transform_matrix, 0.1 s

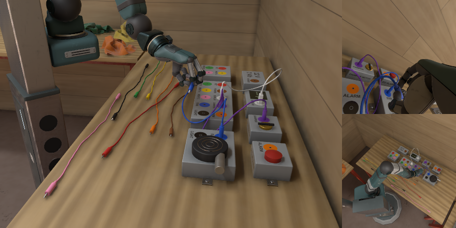R 206 -542 146, 15 -38 -91, 13 -91 40, 1, tips 18 35 106, 20 58 108, 7 45 63. Base. Camera -319 -1152 481, 53 71 -46, 81 -59 0
matrix: 0.980 0.132 0.150 0.206 0.180 -0.909 -0.377 -0.542 0.087 0.396 -0.914 0.146; gripper: 0.001; thumb: 0.018 0.035 0.106; index: 0.020 0.058 0.108; middle: 0.007 0.045 0.063
base: 0.000 0.000 0.000

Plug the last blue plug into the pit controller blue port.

matrix: 0.942 -0.059 0.330 0.230 0.071 -0.927 -0.368 -0.536 0.327 0.370 -0.869 0.150; gripper: 0.000; thumb: 0.019 0.043 0.102; index: 0.020 0.050 0.103
